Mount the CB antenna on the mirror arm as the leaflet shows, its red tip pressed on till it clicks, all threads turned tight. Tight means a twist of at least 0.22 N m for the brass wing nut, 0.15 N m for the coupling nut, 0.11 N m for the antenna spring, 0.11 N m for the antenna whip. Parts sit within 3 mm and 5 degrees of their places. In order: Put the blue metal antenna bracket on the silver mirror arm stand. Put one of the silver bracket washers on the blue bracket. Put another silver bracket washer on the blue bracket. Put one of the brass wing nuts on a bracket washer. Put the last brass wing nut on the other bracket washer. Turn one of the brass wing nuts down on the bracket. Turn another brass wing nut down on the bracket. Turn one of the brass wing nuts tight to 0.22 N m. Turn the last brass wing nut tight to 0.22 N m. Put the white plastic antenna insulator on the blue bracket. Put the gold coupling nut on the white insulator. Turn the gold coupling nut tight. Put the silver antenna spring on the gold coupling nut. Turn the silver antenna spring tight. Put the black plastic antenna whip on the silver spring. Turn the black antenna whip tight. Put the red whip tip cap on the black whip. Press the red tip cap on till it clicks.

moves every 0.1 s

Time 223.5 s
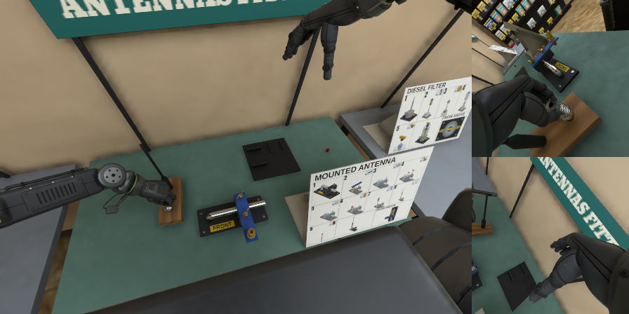C555 R536548339499600500438500578081t513490603i518589604m503590605r489590602l476588586e613527285 L440652307500600500400500494014t513473604i520446605m505448605r492466552l483466547e381569256 E486555

hold
Lr500500498l500500498
L500497499
L500484498e497490499
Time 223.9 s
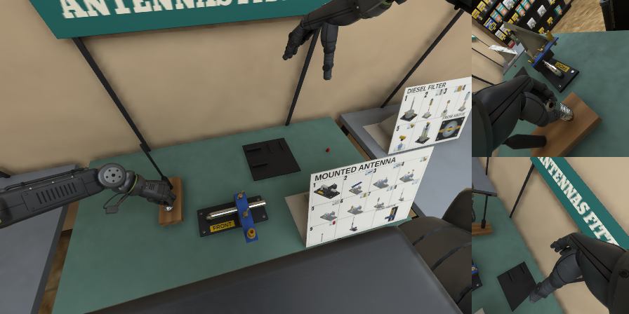C555 R536548339499600500438500578081t513490603i518589604m503590605r489590602l476588586e613527285 L440652307500600500400500494014t512473604i520447605m505448605r492466549l482467545e381569256 E486555

L502469498i498508498r500499498l500499499e494481497
L512455495
L525449490500499500500
L541453485
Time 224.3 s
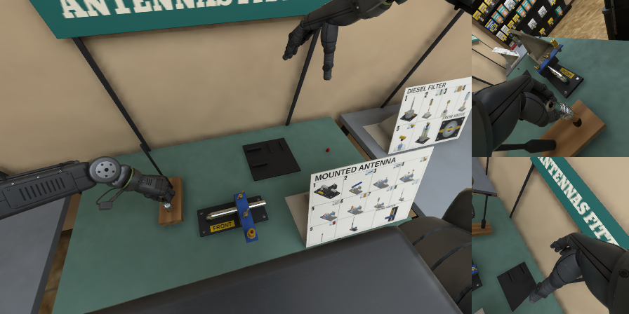C555 R536548339499600500438500578081t513490603i518589604m503590605r489590602l476588586e613527285 L443640306500600500400500494014t513473604i520446605m505448605r492465548l482466544e379562254 E486555

L553460481500498500500
L561467479500498499500e510485523
L564471478500497499500e516484531
L565474477
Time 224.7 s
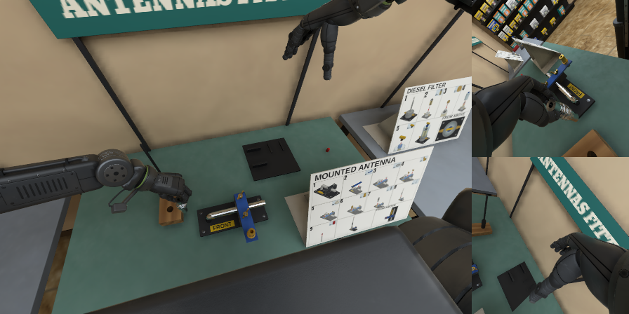C555 R536548339499600500438500578081t513490603i518589604m503590605r489590602l476588586e613527285 L461628300499600501400500491014t513473604i520446605m505448605r492465548l482466544e381557260 E486555

L566476476500497499500
L566478475
L567479475500497499500
L567480476
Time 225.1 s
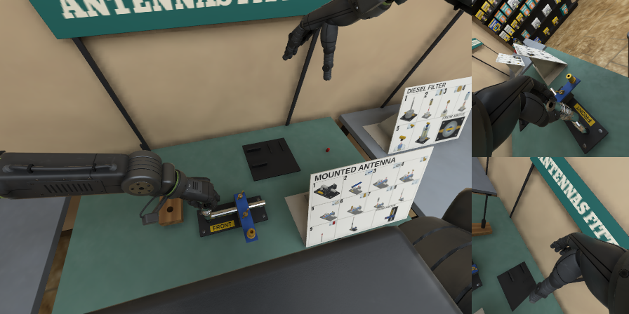C555 R536548339499600500438500578081t513490603i518589604m503590605r489590602l476588586e613527285 L482621292499600501401499489014t513473604i520446605m505448605r492465548l482466544e391555274 E486555

L567482476500497499500
L567487476
L564493477500497499500
L550505481
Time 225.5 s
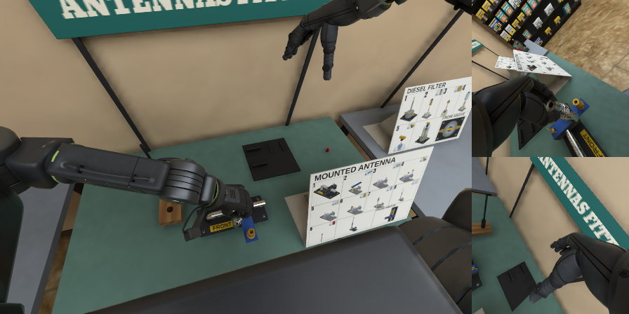C555 R536548339499600500438500578081t513490603i518589604m503590605r489590602l476588586e613527285 L504617285499600500401499486014t513473604i520446605m505448605r492465548l482466544e408559287 E486555

L533515487e534523514
L516515492e517515506
hold
L500503498
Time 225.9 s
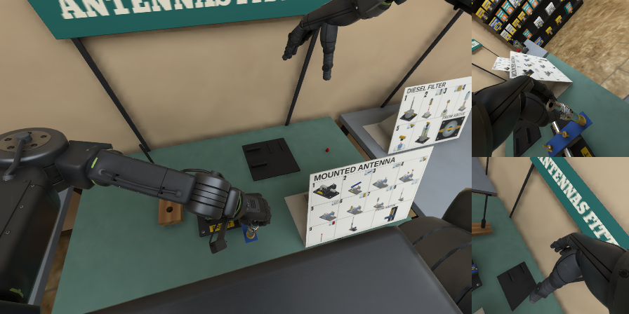C555 R536548339499600500438500578081t513490603i518589604m503590605r489590602l476588586e612527285 L512621282500600500401500485014t513473604i520446605m505448605r492465548l482466544e416565291 E486555

hold
hold
hold
L498502499501500497500
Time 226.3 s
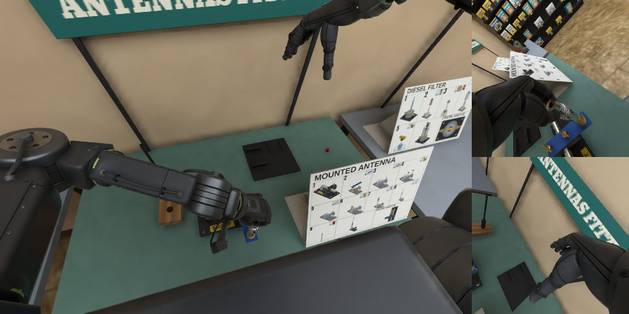C555 R536548339499600500438500578081t513490603i518589604m503590605r489590602l476588586e613527285 L513621282500600500401500485014t513473604i520446605m505448605r492465548l482466544e417565291 E486555

L497503499502500495500
L496503499502500495500
hold
hold
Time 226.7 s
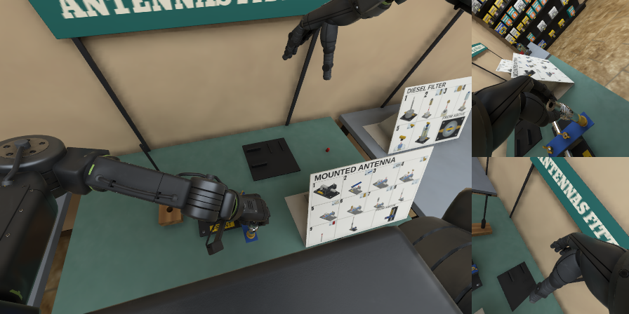C555 R536548339499600500438500578081t513490603i518589604m503590605r489590602l476588586e613527285 L512622282505600502401505485014t513473604i520446605m505448605r492465548l482466544e414568289 E486555

hold
hold
L500499498500500499500
L499500498
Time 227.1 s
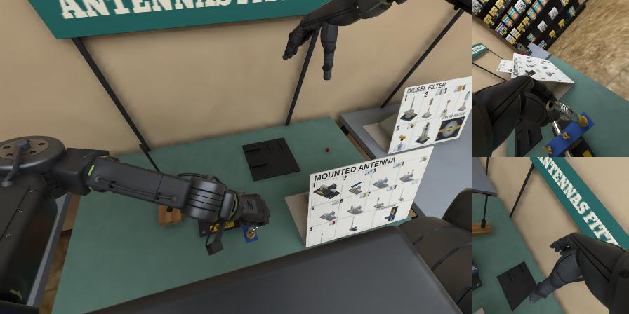C555 R536548339499600500438500578081t513490603i518589604m503590605r489590602l476588586e613527285 L512622282505600502401505485014t513473604i520446605m505448605r492465548l482466544e413568289 E486555

L499502497
L499504498
L499505498t502485495i499510497r500499499l500499499
L499505499
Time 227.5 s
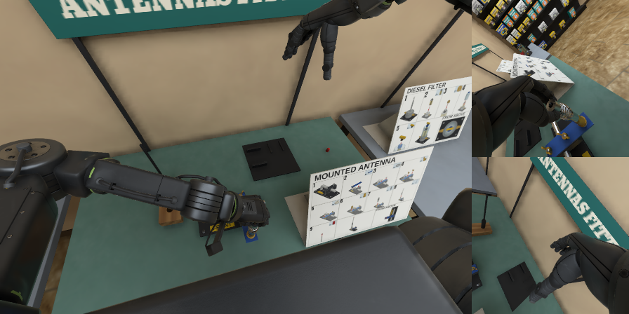C555 R536548339499600500437500578081t513490603i518589604m503590605r489590602l476588586e613527285 L512623282506600502401506485014t513473604i520446605m505448605r492465548l482465543e413569289 E486555

hold
hold
hold
L500501498500513500500
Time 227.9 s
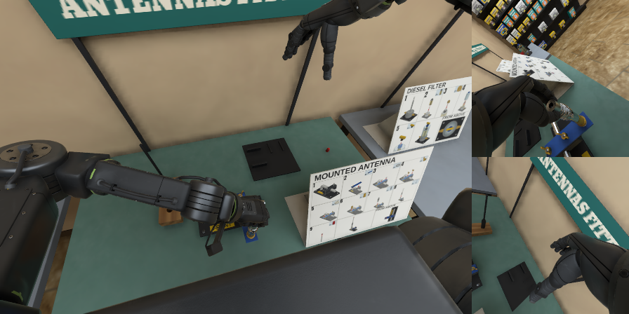C555 R536548339499600500438500578081t513490603i518589604m503590605r489590602l476588586e613527285 L512624282506600502401506485013t513474604i520447605m505448605r492464547l482465543e413570289 E486555

L500501498500526500500
L500501498499536500500
L500501499500539500500e522454516
L500501500500540500500
